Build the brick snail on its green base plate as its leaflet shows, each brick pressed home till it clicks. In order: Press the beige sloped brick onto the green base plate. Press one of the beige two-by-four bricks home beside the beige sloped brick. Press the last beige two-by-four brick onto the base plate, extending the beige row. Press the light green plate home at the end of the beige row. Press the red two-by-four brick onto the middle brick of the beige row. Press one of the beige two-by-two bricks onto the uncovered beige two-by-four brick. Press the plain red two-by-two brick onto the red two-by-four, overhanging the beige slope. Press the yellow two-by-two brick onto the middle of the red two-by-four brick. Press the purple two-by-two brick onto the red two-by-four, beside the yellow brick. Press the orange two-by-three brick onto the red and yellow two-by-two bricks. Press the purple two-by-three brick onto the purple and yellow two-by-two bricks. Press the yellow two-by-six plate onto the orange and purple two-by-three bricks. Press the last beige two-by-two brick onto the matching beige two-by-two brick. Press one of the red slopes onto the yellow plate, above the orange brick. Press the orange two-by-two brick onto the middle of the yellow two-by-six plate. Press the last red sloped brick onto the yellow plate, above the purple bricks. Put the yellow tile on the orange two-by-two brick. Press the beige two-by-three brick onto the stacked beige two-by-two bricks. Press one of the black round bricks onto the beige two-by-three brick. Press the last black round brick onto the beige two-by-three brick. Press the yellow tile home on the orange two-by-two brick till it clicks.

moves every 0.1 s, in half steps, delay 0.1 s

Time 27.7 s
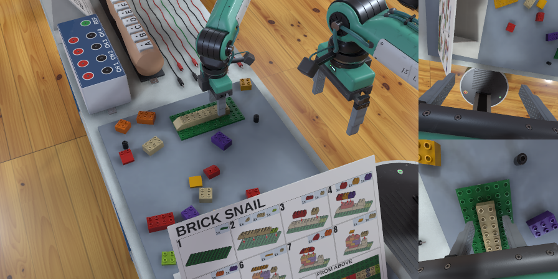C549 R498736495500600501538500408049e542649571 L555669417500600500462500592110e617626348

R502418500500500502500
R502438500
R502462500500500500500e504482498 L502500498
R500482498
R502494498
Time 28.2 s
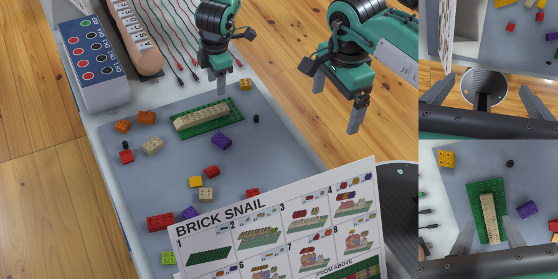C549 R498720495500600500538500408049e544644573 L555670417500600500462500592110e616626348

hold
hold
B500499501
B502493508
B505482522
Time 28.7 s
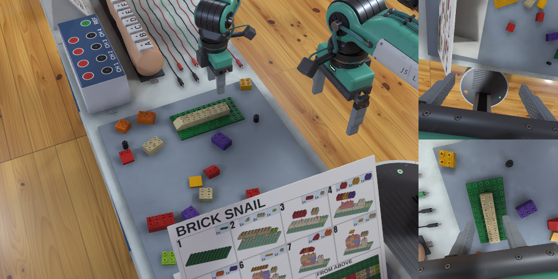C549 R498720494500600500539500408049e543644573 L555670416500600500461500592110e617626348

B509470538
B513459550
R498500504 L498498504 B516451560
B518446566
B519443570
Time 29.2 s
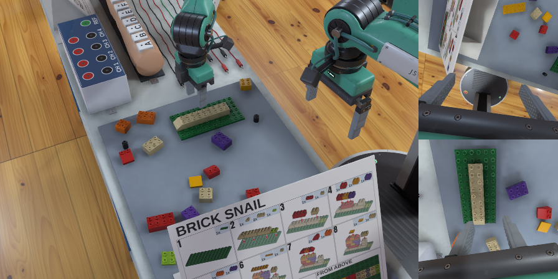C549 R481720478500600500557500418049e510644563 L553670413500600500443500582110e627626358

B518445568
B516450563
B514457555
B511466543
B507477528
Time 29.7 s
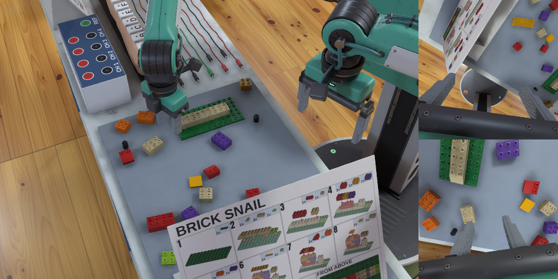C549 R466720454500600500574500433049e477643545 L551670407500600500426500567110e637626371

B503490512
hold
hold
hold
hold
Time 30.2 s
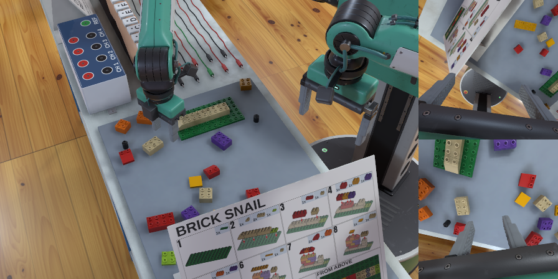C549 R466720453500600500575501434049e474644543 L552669407500600500425500566110e637626372

R501502490500498500494
R505504473500494500500 L504498500
R506510449500488500500
R506516427500480500500
R504520411500474500500
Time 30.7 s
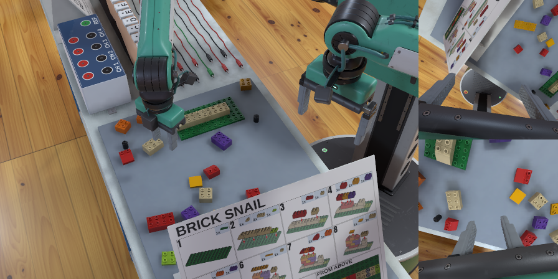C549 R466723442500600500581500441043e474645532 L551669407500600500425500566110e637626372

R505524403498468500500
R507524399498464502500
R507524399498462502500
R506524397498462500500
R505524399498462500500
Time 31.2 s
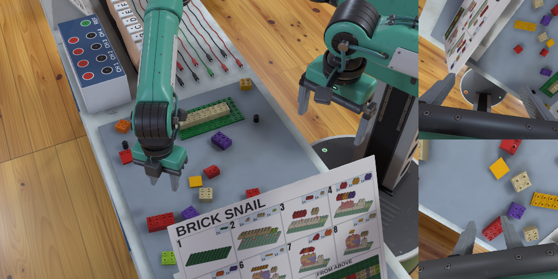C549 R467730414500600500596500471043e479653504 L551669407500600500425500566110e637626372

R505524399498464502500
R505524399498466502500
R506522407498472502500
R505518421500478502500
R504512443498484500500
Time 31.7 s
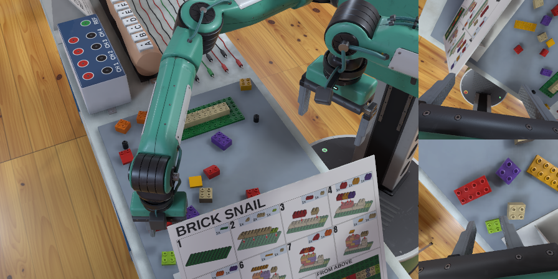C549 R468736388500600501600500499043e494665476 L551669407500600500425500566110e637626372

R502506468498492500500
R499500488
L500498504
hold
hold
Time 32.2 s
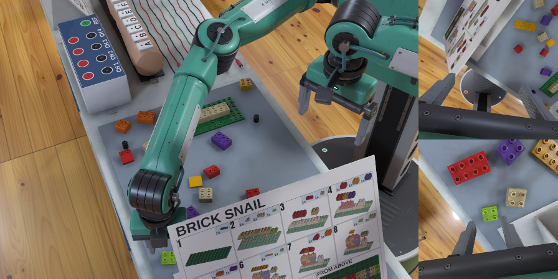C549 R468737384500600500600500503043e499668471 L552669407500600500425500566110e637626372

R502498502
hold
R502500504
R504504504
R506512503
R506520503
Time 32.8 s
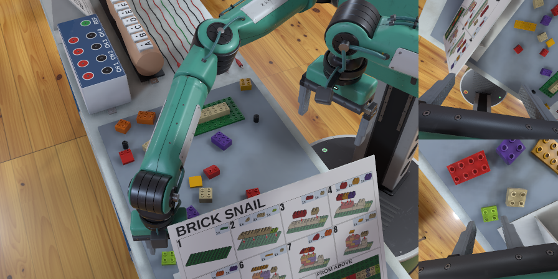C549 R469739383500600500600500503043e499669471 L552669407500600500425500566110e637626372

R506526503500498502500
R504528504
R504524504
R502516504
R502508504498502500460
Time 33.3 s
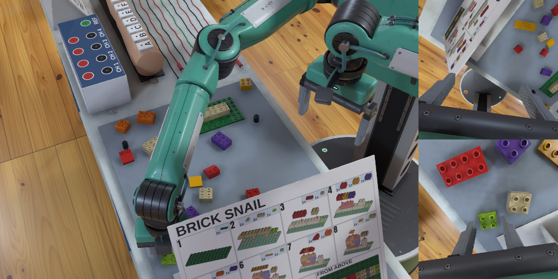C549 R469746383499600500600501504043e500673470 L551669407500600500425500566110e637626372

R502502504498500500460
R500498504500500500460
R502498504500500500475
hold
hold
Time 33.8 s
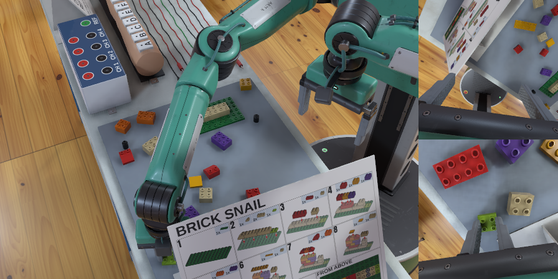C549 R469747384499600500600501503025e499673471 L552669407500600500425500566110e637626372

R500490502
R500478504
R504464520500496500500
R511454547500490500500e453452552
R514450573500480500500e440438575
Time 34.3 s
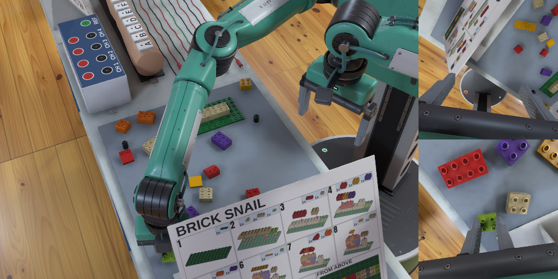C549 R470741386499600500600501506025e493666477 L552670407500600500425500566110e637626372

R518448591500470498500
R521450598502462498500
R521452600502456498500
R527456600502452498500
R533460599502450498500
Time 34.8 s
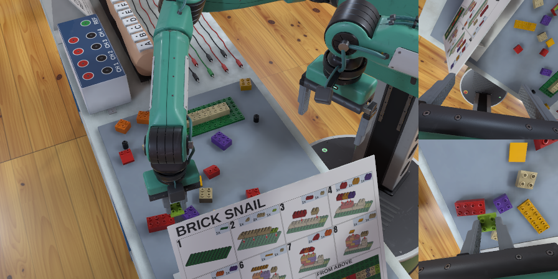C549 R475729411499600499592501538025e479652505 L551669407500600500425500566110e637626372

R541468598502448498500
R549478597500446498500e481480583
R553488597500444500500e485488580
R551492599502444500500e487500580
R545498600502442498500e489506582
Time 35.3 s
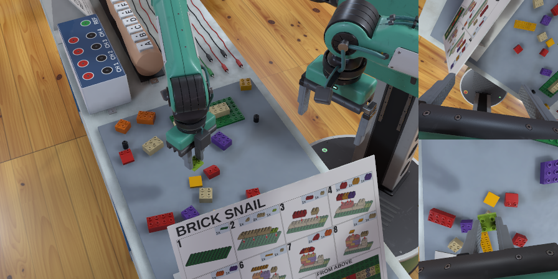C549 R488723440499600499558502581025e473647530 L551669407500600500425500566110e637626372

R542506602502442498500e492512585
R536512605500444500500e496516589
R532516605500446500500e500520591
R532522603502446498500e504524588
R534526601502448498500e508528588
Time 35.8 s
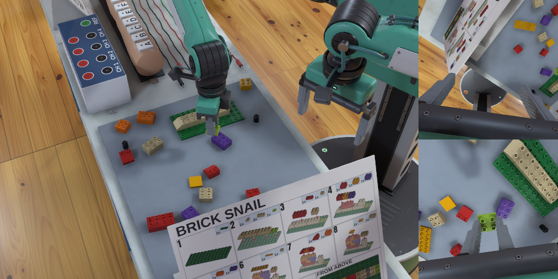C549 R497726465500600499514501599025e473652556 L551669407500600500425500566110e637626372

R537528598500452500500e514528585
R541532596500454500500
R540532590502460500500
R537530582502466500500
R531526565500476500500
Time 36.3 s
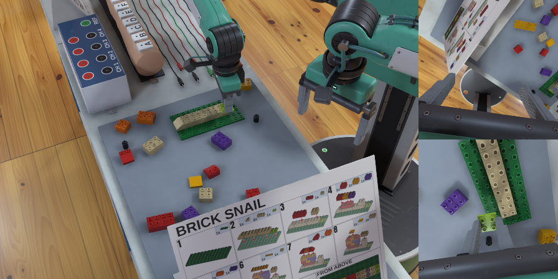C549 R507735491500600499471501596025e478661580 L551669407500600500425500566110e637626372

R523518542500486500500
R512508521502492500500
R505502508
R502498502
hold
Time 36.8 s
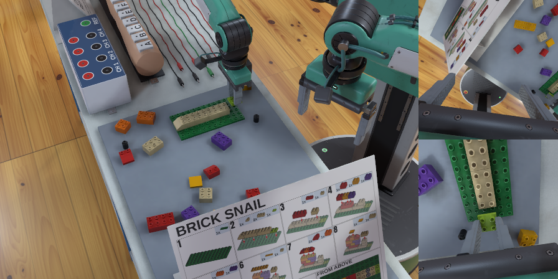C549 R510739499501600500461500592025e481664585 L551670407500600500425500566110e637626372

hold
R498500500
R494500501
R496504502
R500506502
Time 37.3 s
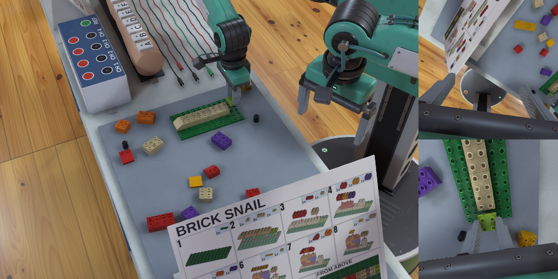C549 R509739500501600500462501592025e481664586 L551669407500600500425500566110e637626372

R502510500
R502512500
R502514500
R502514500498500500500
R502512500
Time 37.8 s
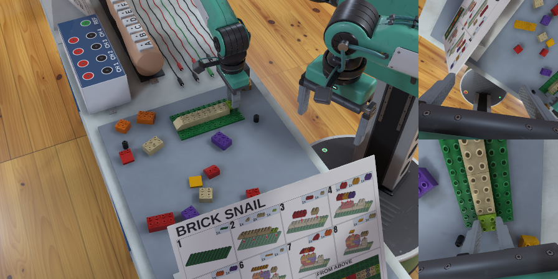C549 R509743500501600499461501592025e481665585 L551669407500600500425500566110e637626372

R502508500
R502506500
R502506500
R502508500
R502512500
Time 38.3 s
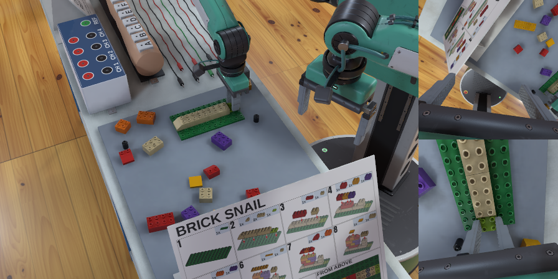C549 R509745500500600499461501592025e480665585 L551669407500600500425500566110e637626372

R502516500
R502514502
hold
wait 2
R502504502
R504498502500502500518
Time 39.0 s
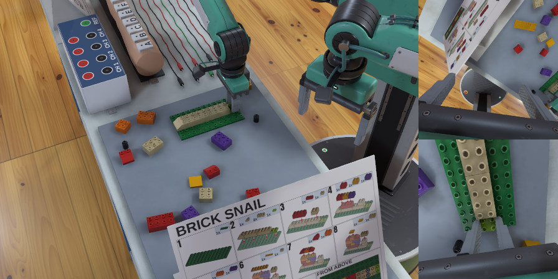C549 R509746500500600499461501592025e480666585 L551670407500600500425500566110e637627372

hold
R502498502
hold
R502494500
R502484500
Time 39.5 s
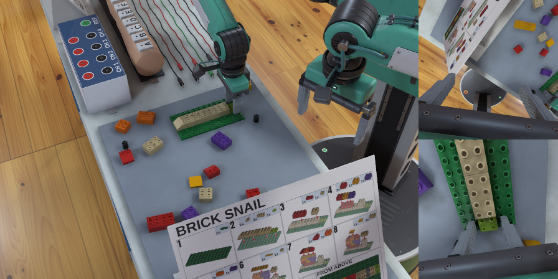C549 R509746500500600499462501593043e480666585 L551669407500600500425500566110e637626372

R502472496
R496460478
R485456455500502500506
R474468428
R467484407502504500500
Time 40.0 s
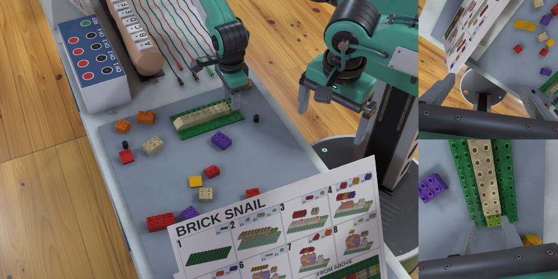C549 R505737490501600499463501593049e477662577 L551669407500600500425500566110e637626372

R463496400
R461498400500504500500
R459498400498506502500
R457500400498508502500e489488405
R453500401e494490408
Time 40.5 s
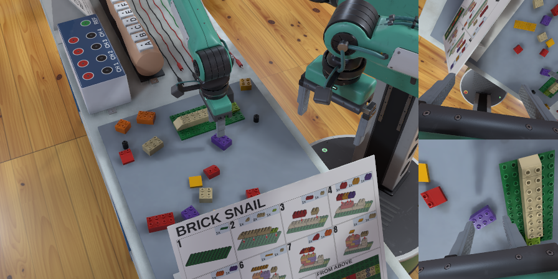C549 R494736462501600500468500595049e471658550 L551669407500600500425500566110e637626372

R451498403498506502500e498498412
R453500405498506502500e502500413
R451500403498506502500
R449498403500506502500
R449498403500506500500
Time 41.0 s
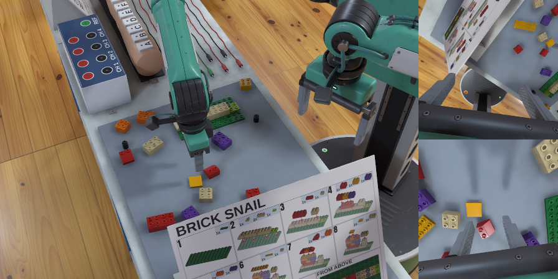C549 R481736438500600500473500596049e472658526 L551669407500600500425500566110e637626372

R449500405498506502500
R449500407498504502500
R452498413498504502500
R457500424498504502500e531518416
R468500447e527510437
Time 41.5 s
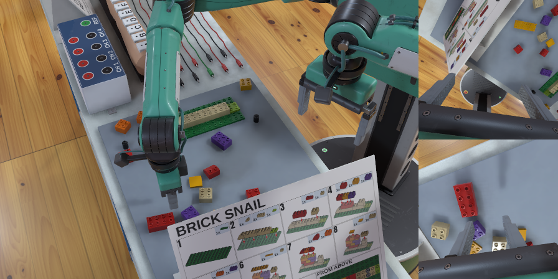C549 R468736412501600500478500597049e479662502 L551669407500600500425500566110e637626372

R481498470
R491498489
R498498498
hold
hold
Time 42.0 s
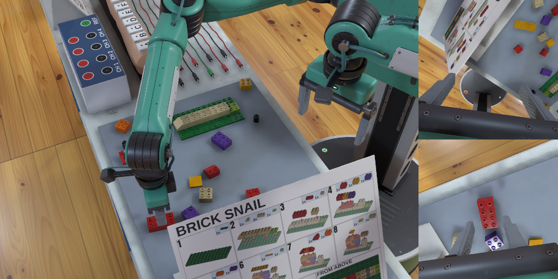C549 R464736406500600499478501598049e481663497 L551669407500600500425500566110e637626372

R500504502
R500510502
R500518500500502500500
R500526500
R500532502
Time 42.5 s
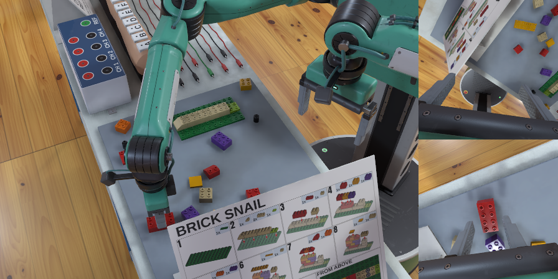C549 R463742406500600499479501598049e481665496 L551669407500600500425500566110e637626372

R500532502
R500522502
R502512502
R502504502
hold
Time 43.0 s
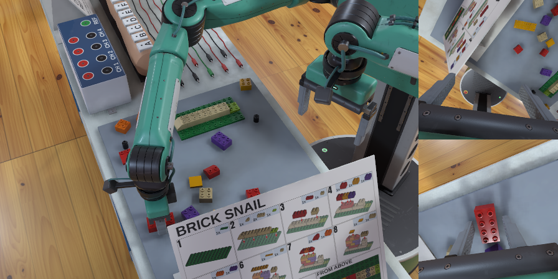C549 R463746406500600499479501598049e481669496 L551669407500600500425500566110e637626372

R502498500500500500460
R502498500500500500460
R502498502500500500461
hold
R500494502
R502486502
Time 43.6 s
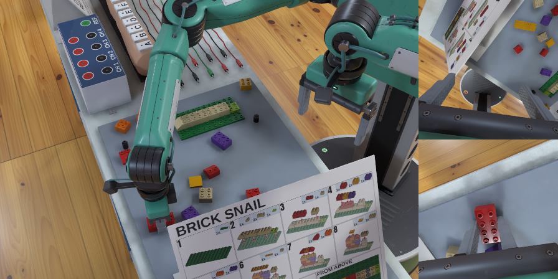C549 R463746406500600500479500598031e481669496 L551669407500600500425500566110e637626372

R502472504
R506452513
R511440529500498500500
R523452560500494500500
R532474589502494500500
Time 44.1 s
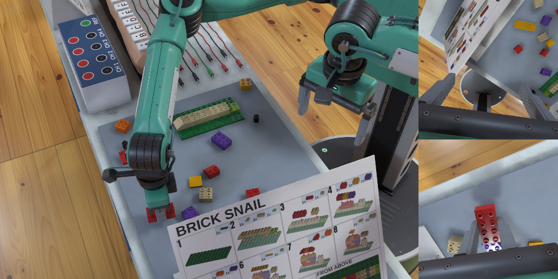C549 R466735413500600499477501597031e477661505 L552669407500600500425500566110e637626372

R535488601502494500500
R535492601502494498500e478482589
R537496600502494498500
R536498603500494500500
R532502603500492500500
